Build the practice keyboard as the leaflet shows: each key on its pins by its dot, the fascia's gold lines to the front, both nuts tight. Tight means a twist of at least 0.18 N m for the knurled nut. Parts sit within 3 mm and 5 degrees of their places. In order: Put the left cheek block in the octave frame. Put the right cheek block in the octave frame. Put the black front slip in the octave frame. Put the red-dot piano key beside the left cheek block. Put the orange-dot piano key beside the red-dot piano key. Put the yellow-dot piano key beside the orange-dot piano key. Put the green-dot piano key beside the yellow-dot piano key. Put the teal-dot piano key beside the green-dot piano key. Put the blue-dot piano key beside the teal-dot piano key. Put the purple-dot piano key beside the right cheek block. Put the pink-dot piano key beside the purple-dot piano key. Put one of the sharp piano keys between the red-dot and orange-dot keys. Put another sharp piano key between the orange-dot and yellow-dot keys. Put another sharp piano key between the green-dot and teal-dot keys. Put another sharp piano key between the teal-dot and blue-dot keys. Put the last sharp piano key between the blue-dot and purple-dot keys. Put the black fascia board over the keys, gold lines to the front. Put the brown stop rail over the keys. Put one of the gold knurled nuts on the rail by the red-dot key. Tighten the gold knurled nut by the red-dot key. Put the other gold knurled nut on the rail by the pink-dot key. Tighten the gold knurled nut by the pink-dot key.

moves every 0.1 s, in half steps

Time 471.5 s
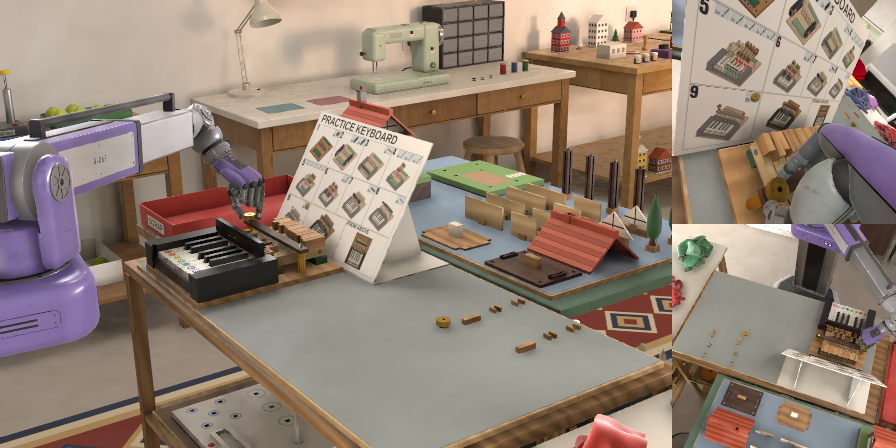C518 R446653738500600499593500463006t515528622i516567623m507533570r492529564l483531557e414600721

Rt500491500i499509500m500501506r499501506
Rt500495501i499506500m500502511l500500509
R500492497i499501500m499503509l500500505
R500474497i499499500m500501505r500501503l500500506
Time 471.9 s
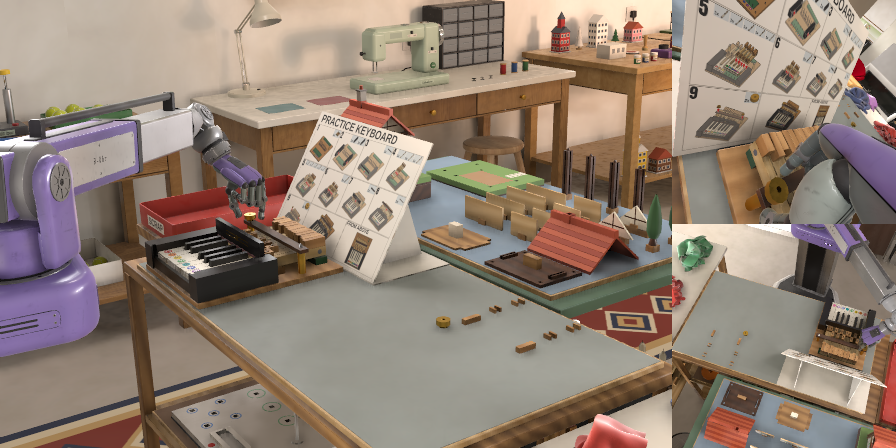C518 R446652738500600499593500462019t515521622i515575623m506535582r492530572l482531564e414599721

R508458491500498500500m500501506r500501507l500502507
R528454466500492500500m500501505r500500505
R550458438500486500500m500501503r500501503
R568472416500480500500m500501502
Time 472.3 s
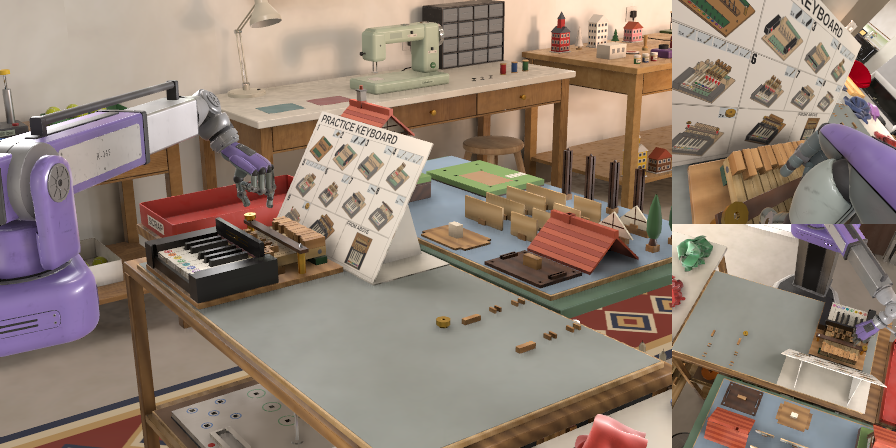C518 R454643729500600499595500470019t515521622i515574623m507536586r492531578l482532570e418592713

R575486409500478500500
R578494406501478498500l500500501
R576496405501478498500
R578498403500478500500
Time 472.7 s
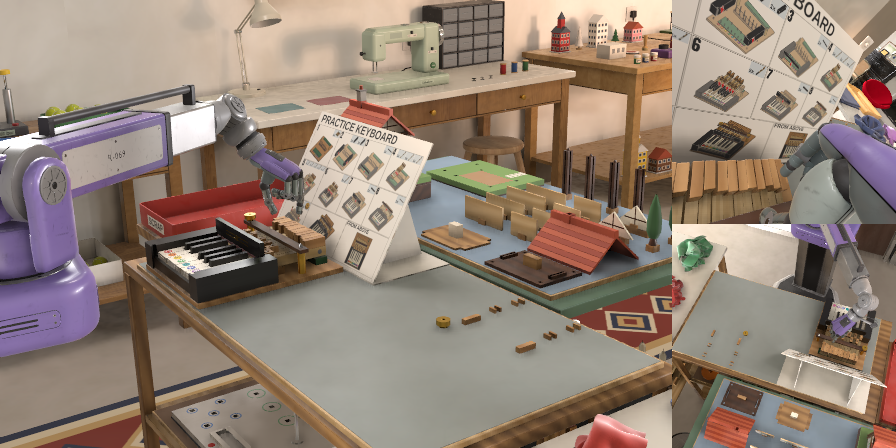C518 R471642710500600499599500486019t515521622i515574623m507536587r492532578l482532570e431590690

R578498406500478500500
R579498405501478498500
R578498403501478498500
R576500405501478498500
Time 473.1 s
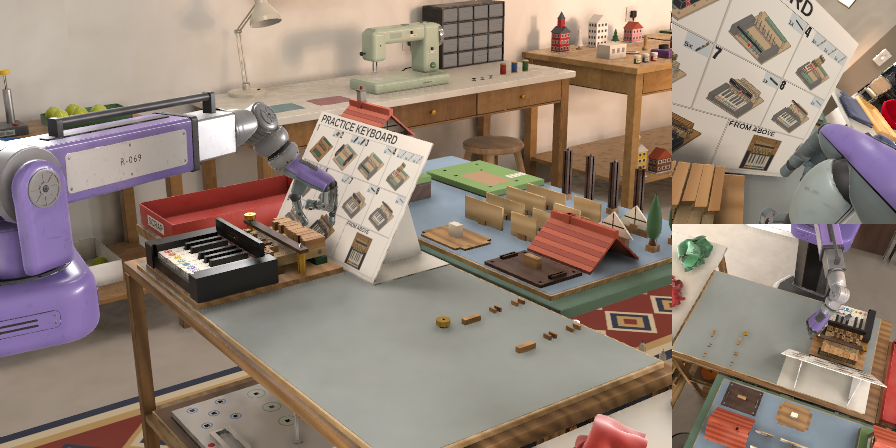C518 R488642689499600500600501503019t515521622i515574623m507536587r492532578l482532570e444590667

R576500405500478500500
R576498405498478499500
R578498403500478497500
R576498405501478498500
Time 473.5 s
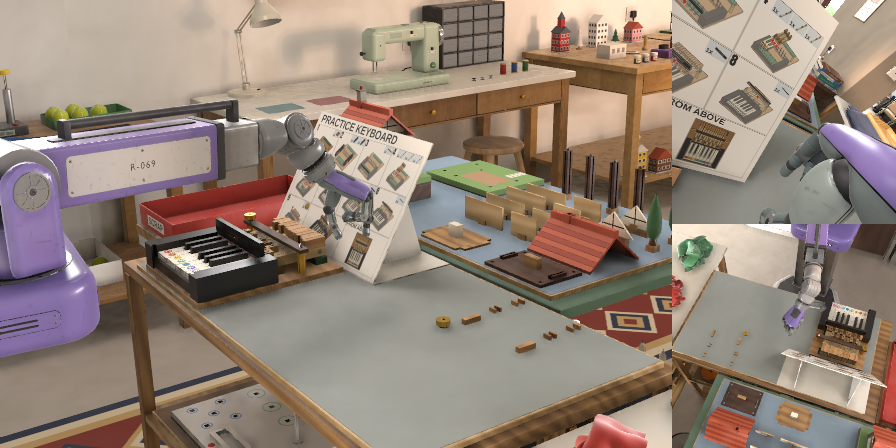C518 R502642672500600500598501518019t515521622i515574623m507536587r492532578l482532570e458590646

R578498403500478500500
R578498403500478500500
R579498405501478498500
R579500405501478498500
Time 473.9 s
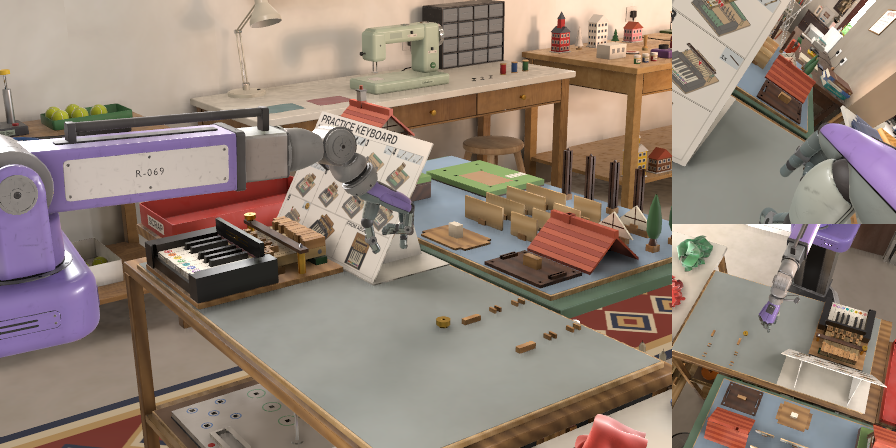C518 R521642649499600501593501536019t515521622i515574623m507536587r492532578l482532570e473590626

R575502406498478499500
R571508411498478499500
R565518419500482500500
R554534433500486500500
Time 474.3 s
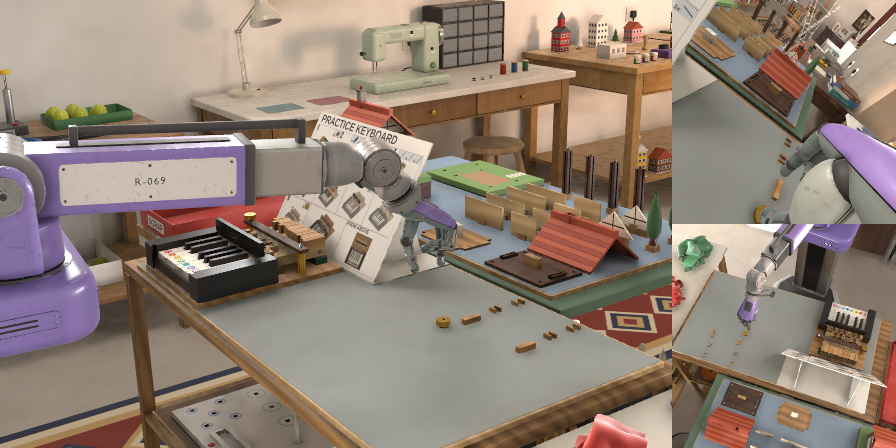C518 R535644633499600500588501548019t515521622i515574623m507536587r492532578l482532570e489592608

R537546450500488497500
R520548472
R505538491500498500500
R498520499
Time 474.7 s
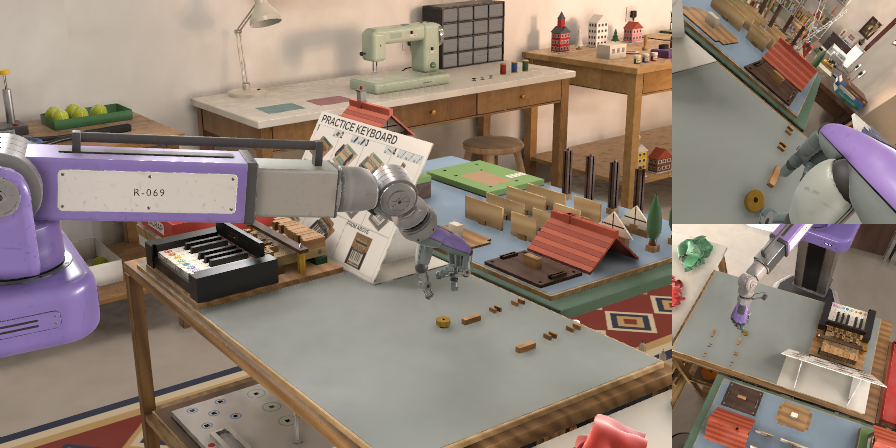C518 R540655627499600500585500553019t515521622i515574623m507536587r492532578l482532570e495601602

R498506499
hold
hold
R500512500
R502528501
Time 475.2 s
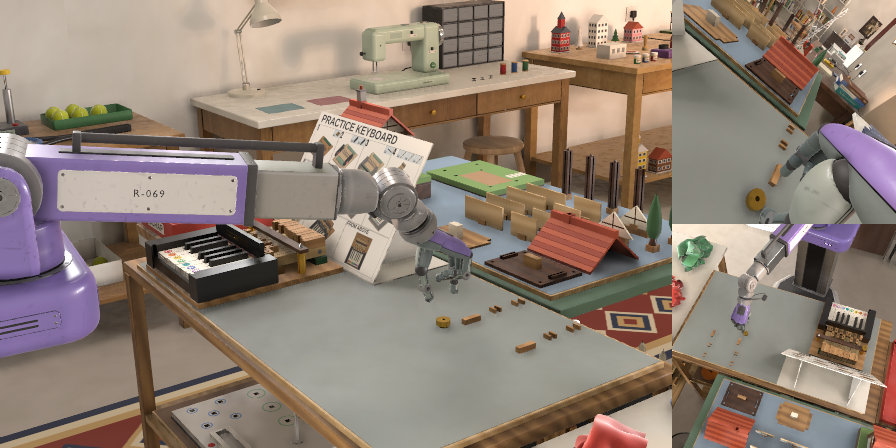C518 R540656627499600500585500553019t515521622i515574623m507536587r492532578l482532570e495602602

R503544503
R502550501
R500546500
R498536499
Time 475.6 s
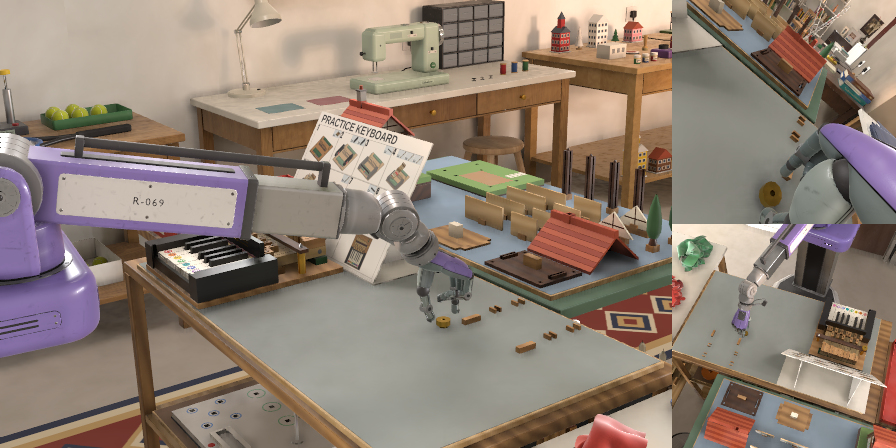C518 R541666627499600500585500553019t515521622i515574623m507536587r492532578l482532570e496611603

R500518500
R498506499
hold
Rt500502500
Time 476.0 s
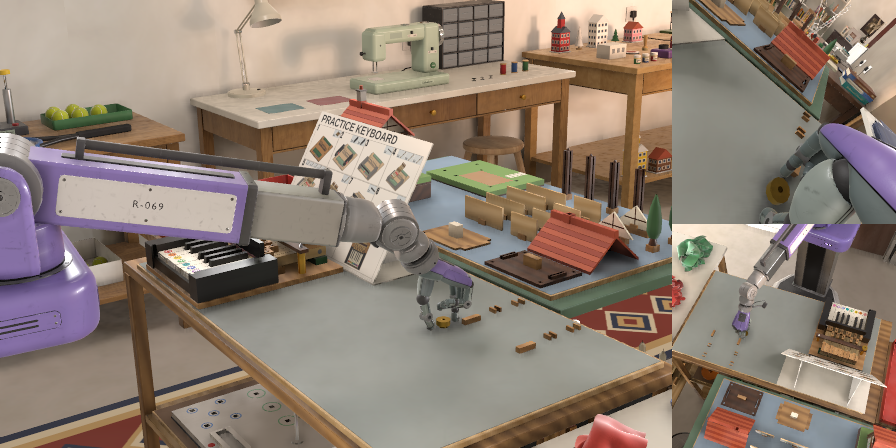C518 R541669627500600500585500553019t515521622i515574623m507536587r492532578l482532570e496613603

Rt500505500i500496500
hold
Rt499505500
Rt499505500i500496500
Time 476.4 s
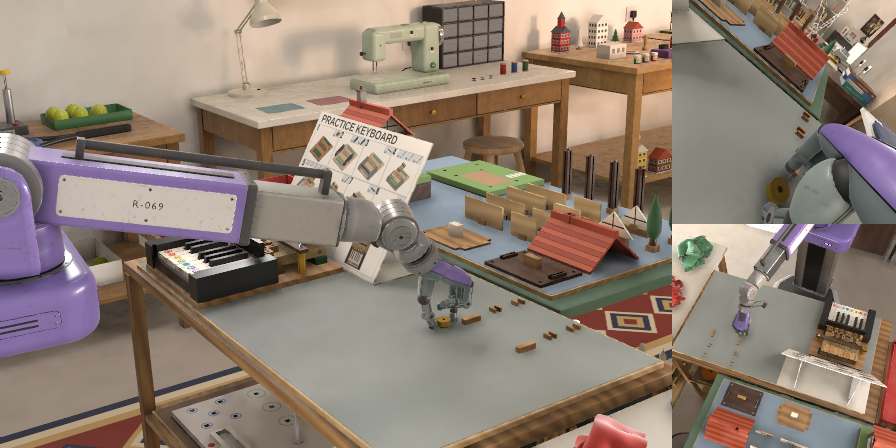C518 R541669627500600500585500553012t515526622i515571623m507536587r492532578l482532570e496613603

hold
Rt500504500i500496500
Rt500505500i500495500
Rt500500499
